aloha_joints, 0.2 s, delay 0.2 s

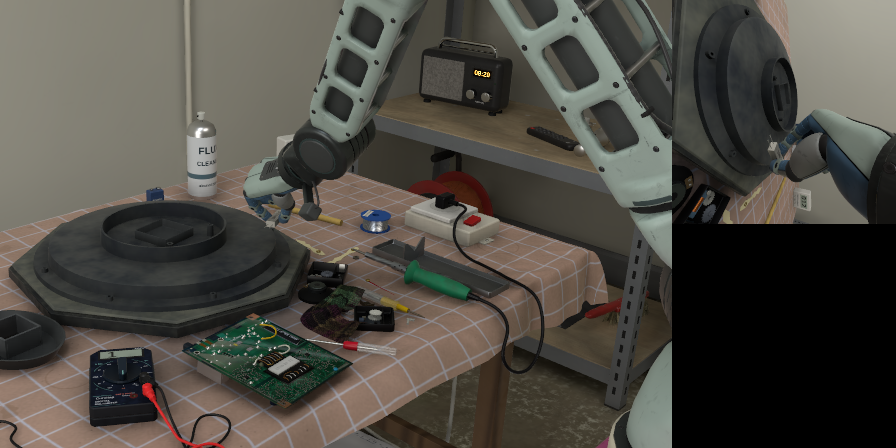R joints -33 33 -37 122 -9 -19 -19, 900 -85 107, 29 -51 -81, 89 45 4, 3, tips 11 28 104, 13 49 105, 5 37 54, -8 36 48, -18 35 44. Camera 21 763 577, 62 -69 -37, -73 -68 4
[-0.579, 0.569, -0.639, 2.128, -0.157, -0.338, -0.332, 0.03, 0.011, 0.028, 0.104, 0.013, 0.049, 0.105, 0.005, 0.037, 0.054, -0.008, 0.036, 0.048, -0.018, 0.035, 0.044]

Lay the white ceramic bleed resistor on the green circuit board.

[-0.906, 0.565, -0.805, 2.277, 0.053, -0.364, -0.375, 0.00, 0.012, 0.035, 0.102, 0.014, 0.044, 0.103, 0.005, 0.037, 0.055, -0.009, 0.035, 0.049, -0.017, 0.034, 0.045]
